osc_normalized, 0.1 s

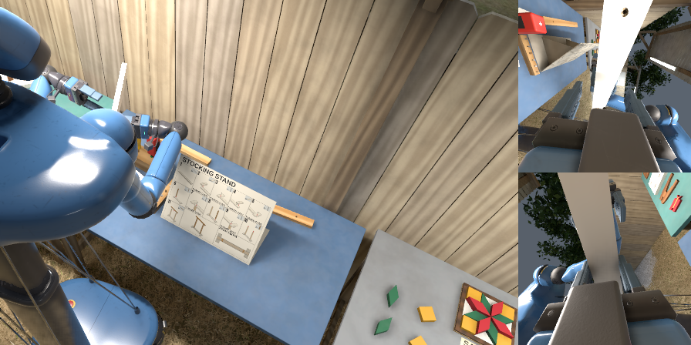R 460 2 404, -28 96 5, 20 11 -97, 49. L 512 86 422, -15 -98 -14, -20 -11 97, 79. Base. Camera -498 -625 1544, 63 5 -77, 26 -95 15

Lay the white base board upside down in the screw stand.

[0.000, 0.000, 0.000, 0.000, 0.000, 0.000, 0.18, -0.004, -0.025, -0.001, 0.000, 0.000, 0.000, -0.68, 0.000, 0.000, 0.000]
